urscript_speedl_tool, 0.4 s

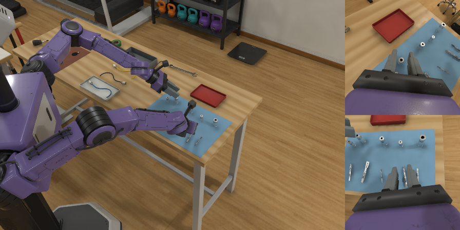R 46 971 917, 30 74 60, 89 0 -45, 26. L -13 964 1133, 75 66 -2, -3 0 -100, 31. Camera 1030, -2 70 71, 100 3 0

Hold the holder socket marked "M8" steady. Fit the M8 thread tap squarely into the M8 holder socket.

speedl(in_tool([-0.015, 0.000, 0.077, 0.00, 0.00, 0.00]), a=5) # right
rq_move(185) # right
speedl(in_tool([-0.052, 0.002, 0.039, 0.00, 0.00, 0.00]), a=5) # left
rq_move(171) # left
